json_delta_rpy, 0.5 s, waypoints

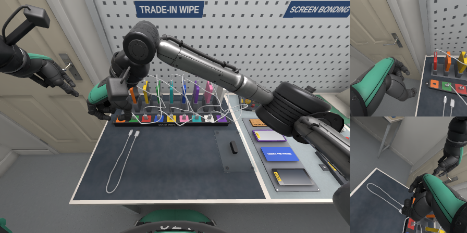R 347 164 220, 0 2 -100, 3 100 2, 9, tips 18 30 106, 18 64 108, 6 43 74, -10 40 66, -21 39 60. L 449 318 255, 16 -23 -96, -82 -58 0, 26, tips 15 -19 124, 15 -75 125, 7 -43 75, -10 -40 66, -21 -39 59. Base. Head 0 43. Camera 118 0 489, 67 0 -74, 0 -100 0

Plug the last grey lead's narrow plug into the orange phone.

{"right": {"position": {"x": 0.2, "y": -0.2, "z": 0.2}, "rotation": {"roll": 0.1, "pitch": 0.1, "yaw": -0.1}, "grip": 0.09, "thumb": {"thumb_x": 0.1, "thumb_y": -0.1, "thumb_z": -0.1}, "index": {"index_x": -0.1, "index_y": -0.1, "index_z": 0.0}, "middle": {"middle_x": 0.9, "middle_y": 0.1, "middle_z": 0.2}, "ring": {"ring_x": -0.1, "ring_y": 0.2, "ring_z": 0.3}, "little": {"little_x": 0.2, "little_y": 0.0, "little_z": 0.2}}, "left": {"grip": 0.26, "thumb": {"thumb_x": 0.1, "thumb_y": 0.2, "thumb_z": 0.0}, "index": {"index_x": -0.1, "index_y": 0.0, "index_z": 0.0}, "middle": {"middle_x": 0.0, "middle_y": 0.1, "middle_z": 0.0}, "ring": {"ring_x": -0.1, "ring_y": -0.1, "ring_z": -0.8}, "little": {"little_x": 0.2, "little_y": 0.0, "little_z": 0.0}}, "base": {"forward": 0.8, "left": 27.2, "turn_left": 0.2}}
